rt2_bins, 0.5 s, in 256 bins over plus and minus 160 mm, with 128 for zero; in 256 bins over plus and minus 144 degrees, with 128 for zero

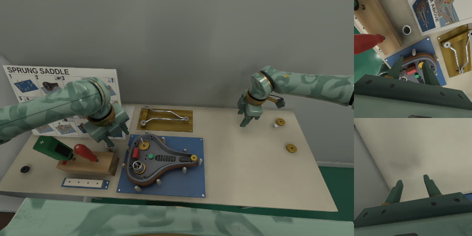R 505 -250 69, 0 1 -100, -100 2 0, 55. L 348 219 143, 0 -1 -100, 77 -64 1, 50. Base. Camera 123 4 615, 56 4 -83, 6 -100 0

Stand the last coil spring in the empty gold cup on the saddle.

0 145 39 120 128 128 128 128 130 146 116 128 128 110 138 128 128 128
